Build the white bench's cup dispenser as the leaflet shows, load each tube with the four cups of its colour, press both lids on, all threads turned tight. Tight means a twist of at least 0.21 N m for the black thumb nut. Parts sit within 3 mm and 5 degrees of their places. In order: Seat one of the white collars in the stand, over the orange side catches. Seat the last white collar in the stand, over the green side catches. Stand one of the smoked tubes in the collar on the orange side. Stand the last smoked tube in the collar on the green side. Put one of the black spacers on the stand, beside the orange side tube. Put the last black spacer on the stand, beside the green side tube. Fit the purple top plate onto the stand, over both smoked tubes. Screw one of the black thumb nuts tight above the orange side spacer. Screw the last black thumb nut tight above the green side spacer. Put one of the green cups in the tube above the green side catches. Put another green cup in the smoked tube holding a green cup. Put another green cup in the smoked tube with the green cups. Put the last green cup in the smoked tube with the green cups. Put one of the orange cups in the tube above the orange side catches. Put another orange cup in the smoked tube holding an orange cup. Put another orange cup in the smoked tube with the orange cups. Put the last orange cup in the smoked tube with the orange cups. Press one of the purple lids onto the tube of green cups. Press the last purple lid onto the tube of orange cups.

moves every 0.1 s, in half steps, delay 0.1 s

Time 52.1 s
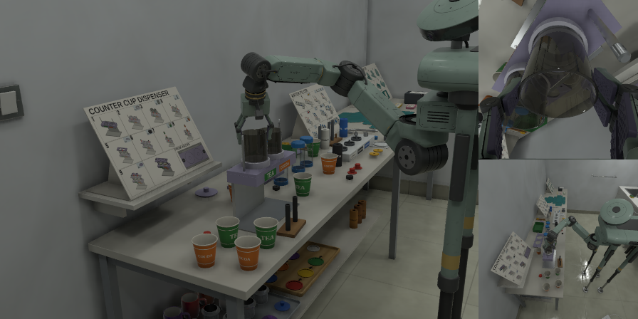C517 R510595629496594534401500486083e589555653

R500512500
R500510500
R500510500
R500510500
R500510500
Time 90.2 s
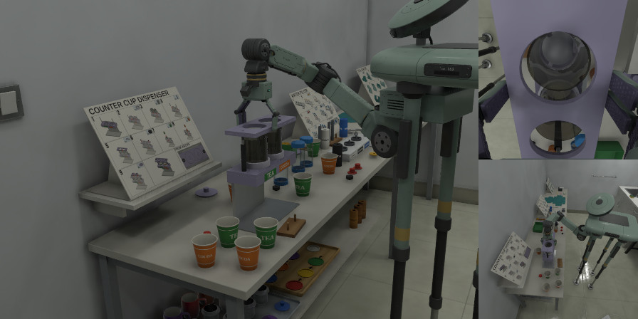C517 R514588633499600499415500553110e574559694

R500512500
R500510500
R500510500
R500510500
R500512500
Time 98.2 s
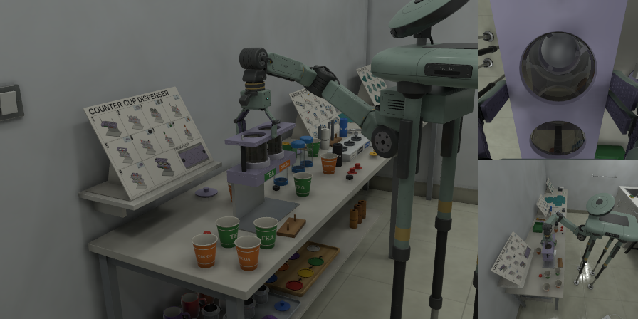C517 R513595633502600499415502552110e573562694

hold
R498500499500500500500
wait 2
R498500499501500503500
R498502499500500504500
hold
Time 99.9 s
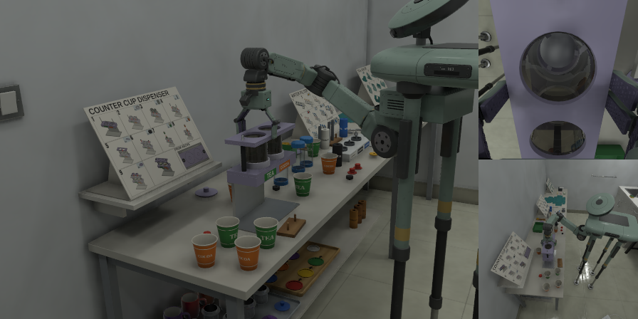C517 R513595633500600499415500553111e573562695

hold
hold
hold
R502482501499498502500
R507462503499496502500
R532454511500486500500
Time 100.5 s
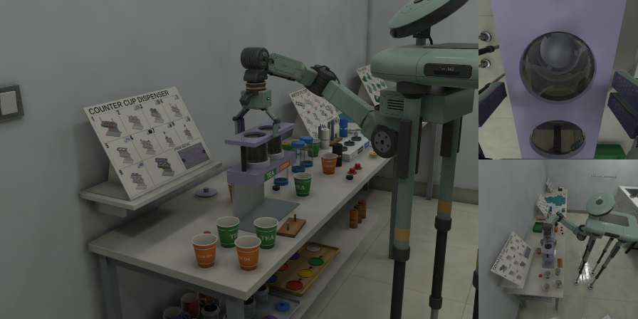C517 R513594633500600499415500552120e574561695

R560460523500474500500
R582472538500474500500
R590484550500480500460
R593492558501484498460
R592496560501486498460e594506545
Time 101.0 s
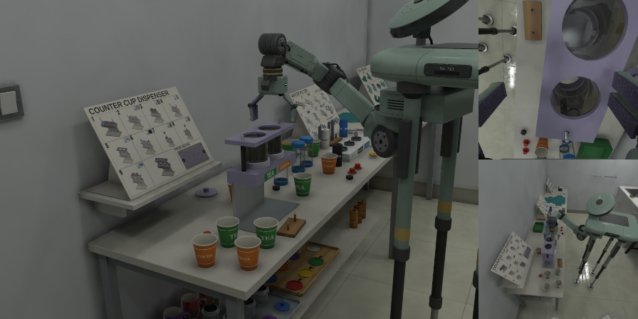C517 R529585640498600499407499537119e585561702

R591500562501488498460e607502540
R591500562501488498460e616500533
R591506563500488496460e624500525
R590512565500490496460e629506519
R585522566501490498500e632512509
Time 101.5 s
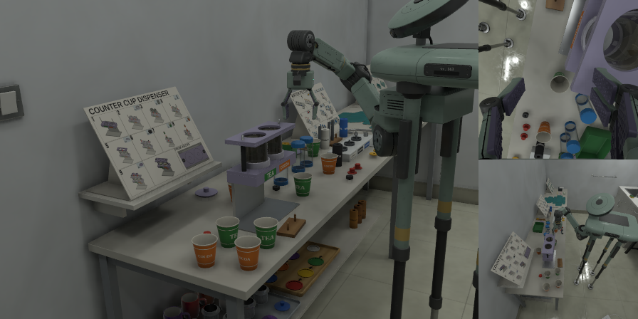C517 R553584657499600499403499525079e613563712

R582532569501488498500e642510496
R578542569501486498500e642514485
R572548567501486498500e628524479
R566554566501488498500e618524471
R559558566501488498500e614516459
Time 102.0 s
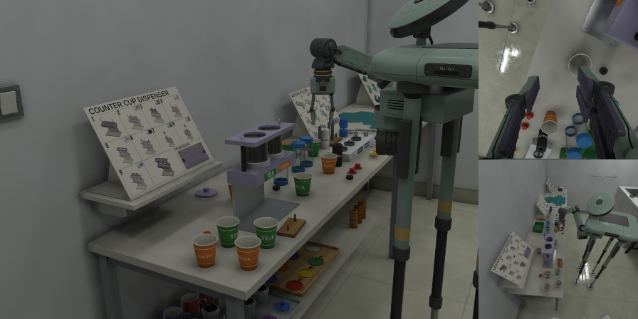C517 R574594674499600499401499514048e649568711

R558566565501486498500e603520456
R554572563500486500500e592526456
R548574563500486500500e578524457
R545574560502486501500e564528461
R543576559502486501500e557526463
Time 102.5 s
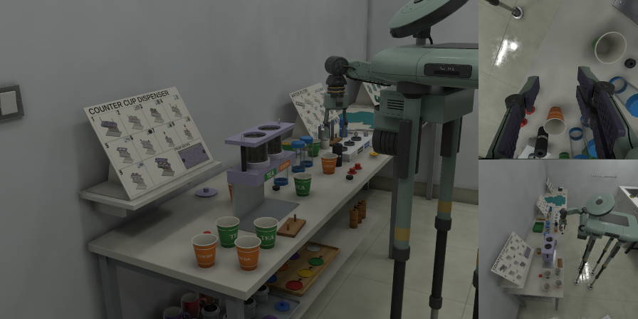C517 R588612692500600498400500502048e675574701

R540578560502486501500e546526467
R540580560503486499500e538538477
R540582560503486499500e532556485
R538580559502488501500e530558484
R538582559502488501500e526558485
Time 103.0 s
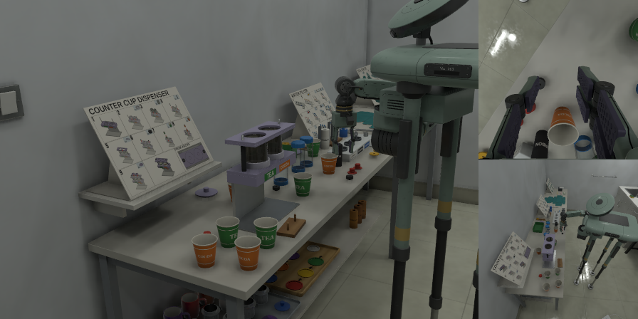C517 R599633707500600499401500489048e688585693

R535576556502488501500
R532572552503488499500
R522556535503492499500
R510540517
R501522507
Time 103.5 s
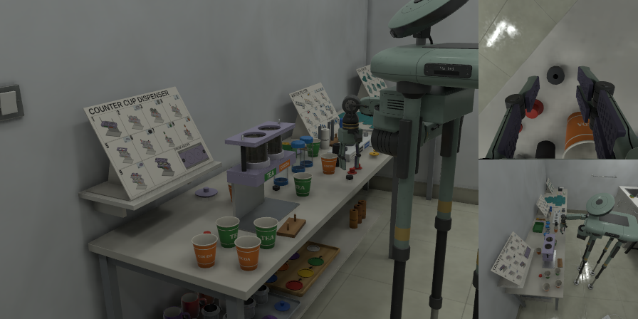C517 R608652721500600499402499479048e693598690

hold
R498500499500500500500
hold
R500502500
R499518502
R498534504500498500500
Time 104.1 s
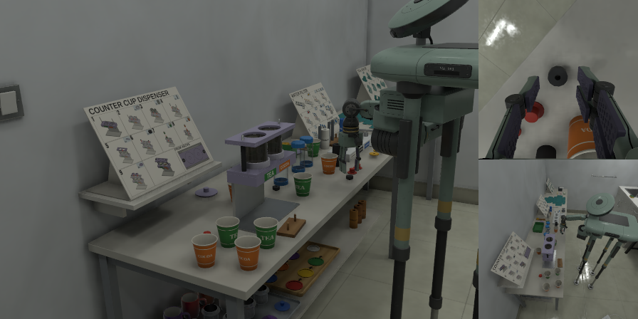C517 R608655721500600499402500479048e693599690

R498540504
R499534502
R500518500
hold
hold
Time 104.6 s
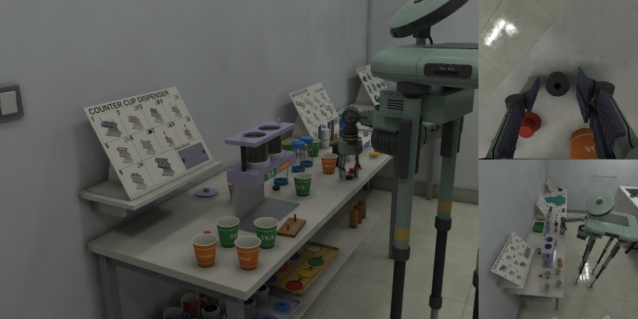C517 R608663722500600499403500478048e693603690

R500500500500500500462
hold
hold
hold
hold
hold
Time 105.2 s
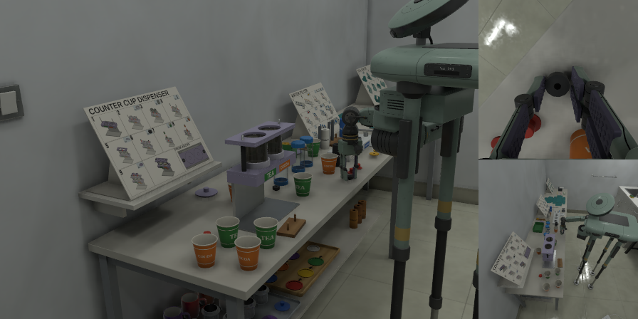C517 R608663722500600499403500478029e693603690

hold
hold
hold
hold
R497480497500498500500
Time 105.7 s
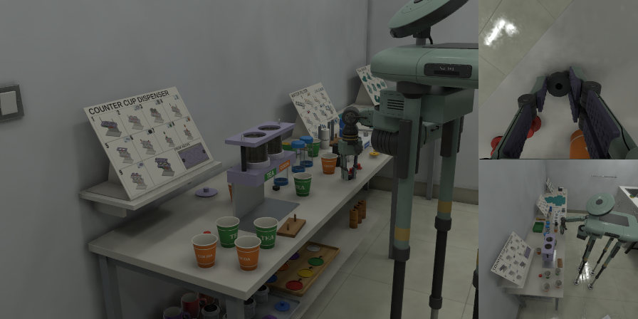C517 R608663722500600499403500478027e693603690

R490462492500494500500
R471448477500484500500
R450440460500472500500
R438436451500466500500
R434434449500464500500
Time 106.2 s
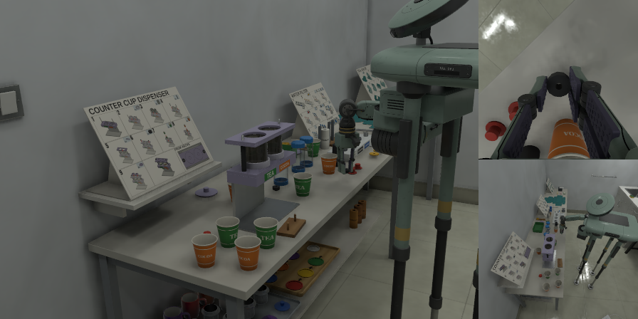C517 R602653717500600500406500467027e690598694

R436432450498464499500
R434430449498462499500
R437428452498462499500
R439428453499464502500
R439426453499464502500e435430521
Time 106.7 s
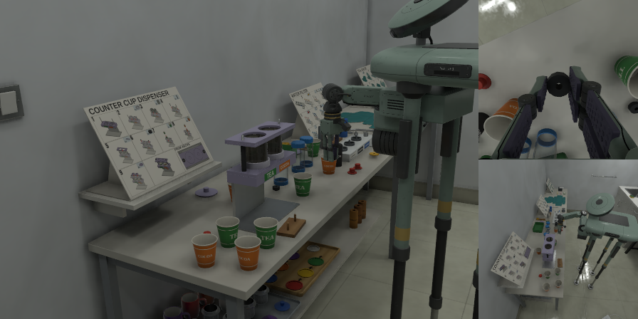C517 R586635704501600500422500437027e675587705

R438426455498464499500e433422516
R438420455498464499500e426436517
R440422456499464502500e426456517
R441424458499464502500
R441420458498464499500
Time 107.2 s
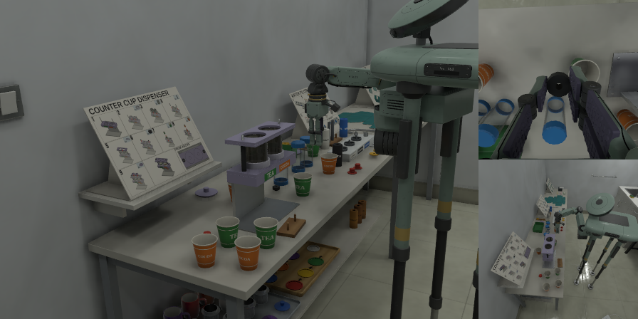C517 R570614692501600500447500415027e656571710

R441420458498464499500e410472513
R440422458500464500500e407474509
R438424457500464500500
R436424456500464500500
R432428455500464500500
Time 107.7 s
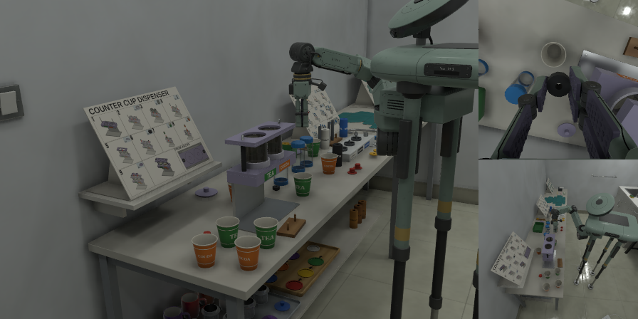C517 R554594680501600500477500403027e633562712

R428436453500464500500
R421458455500466500500e407472474
R421478456499470502500e413480475
R434498466501480503500e431494483
R451508478501488503500e444512494
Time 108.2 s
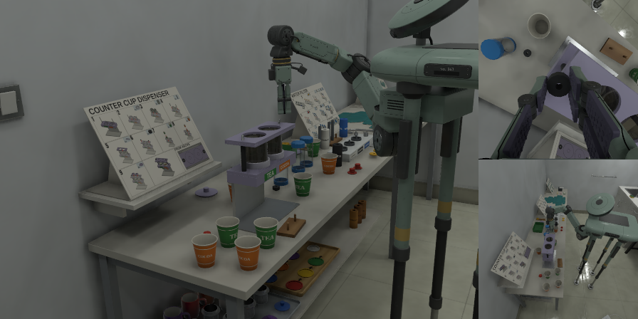C517 R536580668502600499508499400027e608554707

R473510491499494502500e467518501
R490506498
hold
hold
R510500502
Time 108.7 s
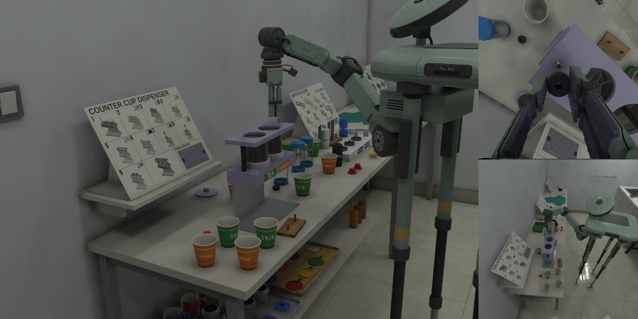C517 R529581665501600499514499401027e600556706

R518500503
R522506505
R518510503
R510508502501500498500
hold
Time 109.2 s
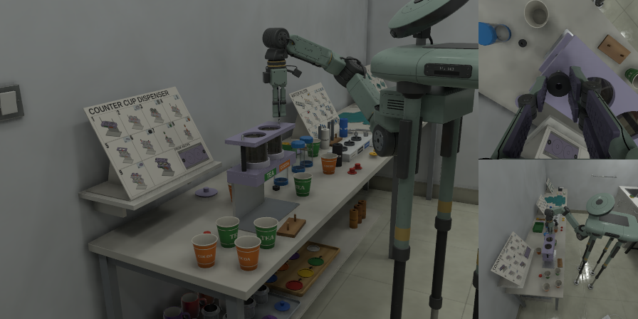C517 R532582665501600500514499401027e603557707

hold
R498502499
R500506500
R500510500
R500512500
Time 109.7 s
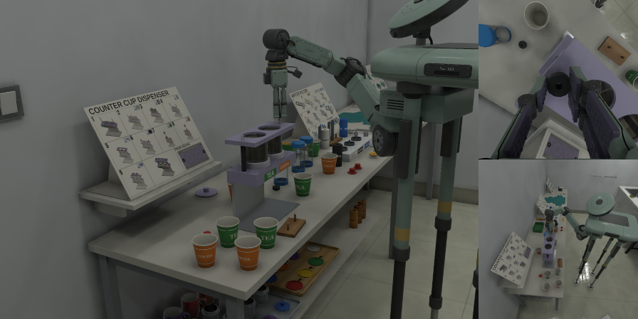C517 R533583665501600500514500401027e603558708

R500512500
R500512500
R500512500
R500510500
hold
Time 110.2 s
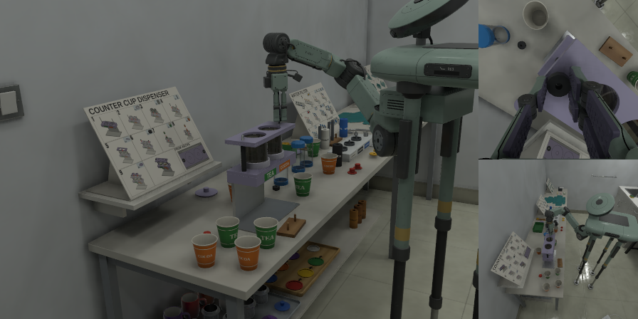C517 R533586665501600500514500401027e604559709

hold
R500502500500514500500
R500502500500550500500
R500502500500582500500
R500502500500596500500
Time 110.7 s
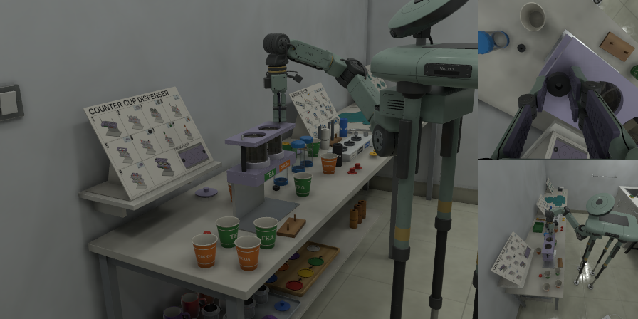C517 R533586665501600500499500400027e605558708

R500502500500598500500
R501502498500596500500
R501502498500598500500
R501502498500598500500
R501502498500596500500
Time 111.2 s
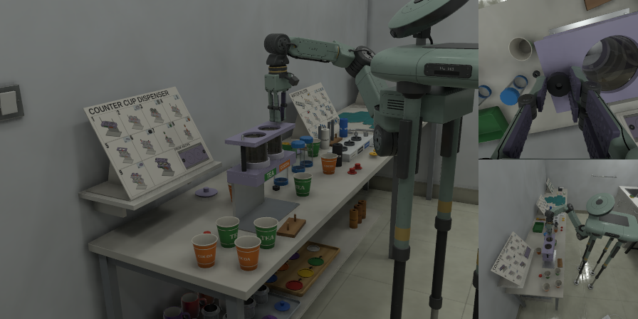C517 R533586665501600499428500431027e612548703

R499502497500598500500
R499502497500596500500
R499502497500596500500
R499502497500596500500
R499502497500598500500
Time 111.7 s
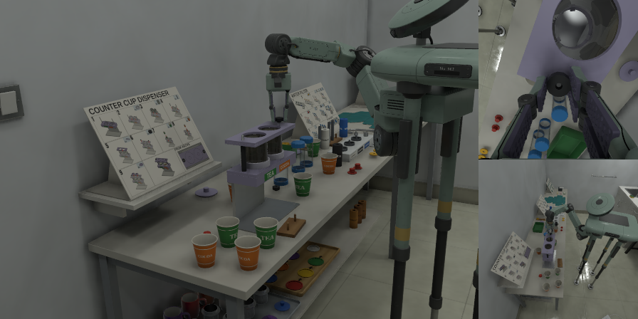C517 R533587665500600499402500520027e613548703

R498502499500596500500
R498502499500598500500
R498502499500596500500
R498502499500598500500
R498500499500598500500
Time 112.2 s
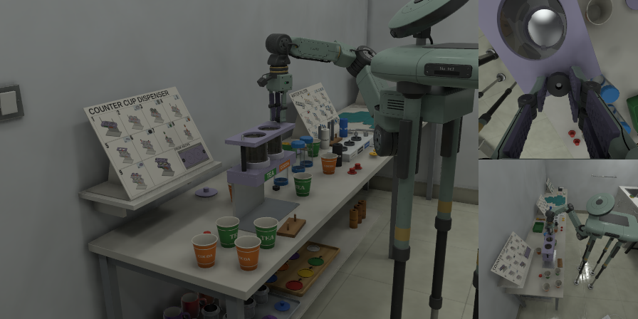C517 R533587665499600500453500588027e613548703

R498502499500598500500
R498502499500596500500
R498502499500596500500
R497502501500598500500
R497500501500596500500
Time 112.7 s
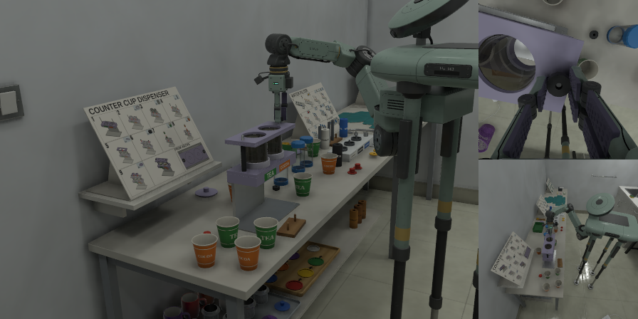C517 R533587665499600501539500592027e613548703

R497502501500596500500
R497502501500598500500
R497502501500596500500
R497502501500598500500
R499502502500598500500
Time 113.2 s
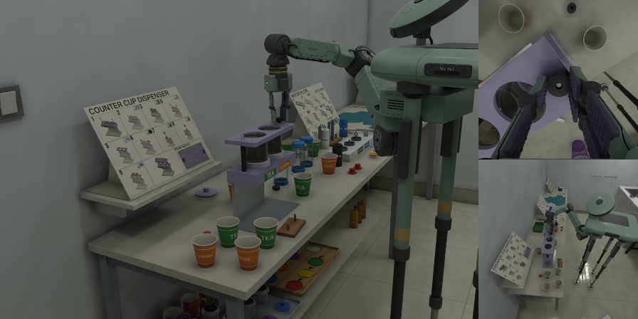C517 R533587665500600501596500529027e612548703

R499502502500596500500
R499502502500596500500
R499502502500578500500
R500502500500538500500
hold
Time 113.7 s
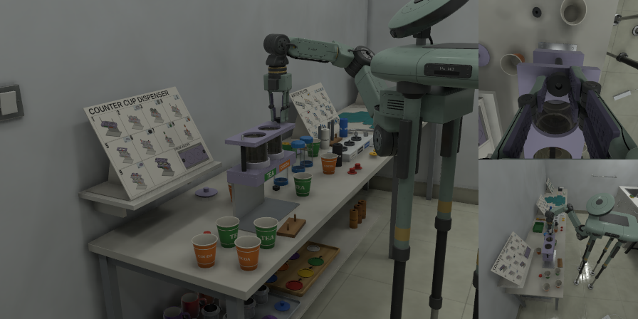C517 R533587665501600501588500453027e611548703

hold
R500502500500500500512e494512508
hold
hold
hold
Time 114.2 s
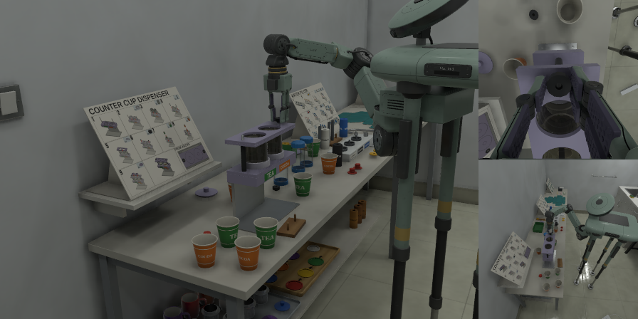C517 R533587665501600501583500444034e611549704

R500498500500492500500e493510506
R500500500500456500500e476536521
R500500500500416500500
R500502500500396500500
R500500500500390500500e461556521
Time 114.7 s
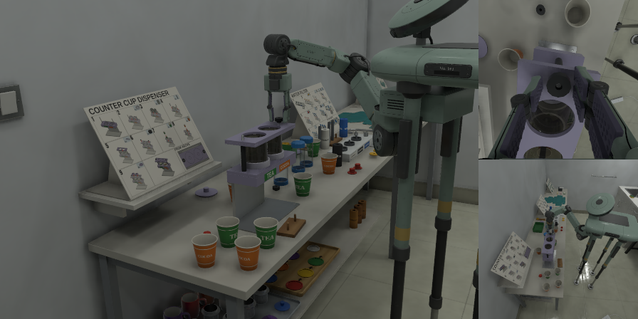C517 R533587665500600501596500471039e607555707

R500500500500392500500e468546515
R498500499500394500500e490514504
R500500500500394500500e503494499
R500500500500394500500e499502502
R500502500500394500500e499504502
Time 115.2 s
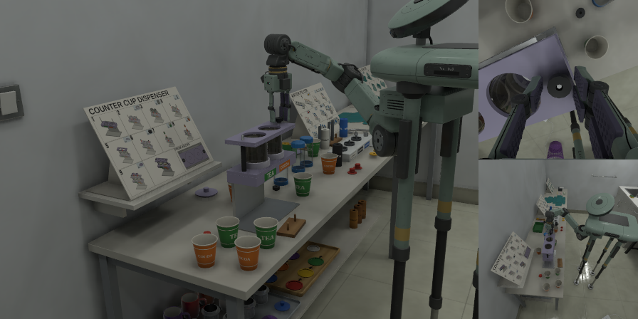C517 R533587665499600501576500565039e602563710

R500502500500392500500e503498499
R500500500502392501500e503498499
R500498500500392500500e500500500
R500500500500392500500e500500500
R500500500500392500500e499504502
